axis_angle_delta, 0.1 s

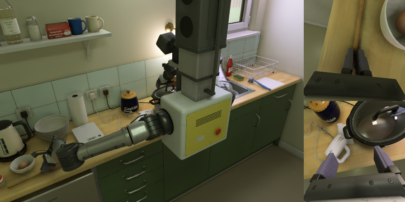R 476 -127 475, 56 -5 -82, -10 -100 0, 84. L 432 721 191, -4 60 -80, 100 7 0, 9. Base. Camera -703 643 1116, 76 -43 -48, -51 -86 -4

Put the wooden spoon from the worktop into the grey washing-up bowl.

right position: 0.0 0.0 0.0
left position: -0.1 -0.1 0.2; rotation: -0.18 -0.02 -0.98 0.2; gripper: 0.0
base: 0.0 0.0 0.0
